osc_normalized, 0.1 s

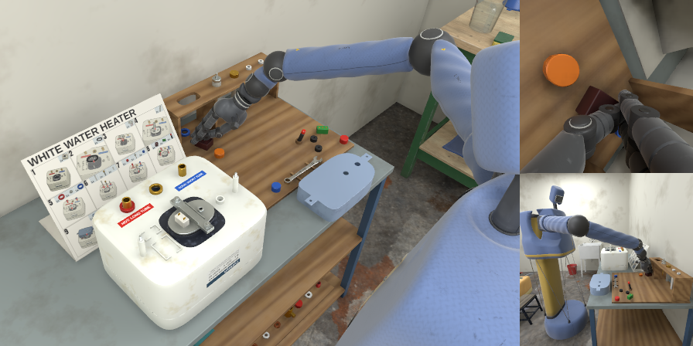R 985 -231 44, 37 50 -78, 47 63 62, 0, tips 0 19 174, 15 26 191, -15 26 192. Base. Camera -12 527 1113, 50 -52 -70, -67 -74 7

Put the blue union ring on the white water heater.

[-0.021, -0.057, 0.005, 0.000, 0.000, 0.000, 1.00, 0.000, 0.000, 0.000, 0.000, 0.000, 0.000, 0.000, 0.000, 0.000, 0.000, 0.000, 0.000]
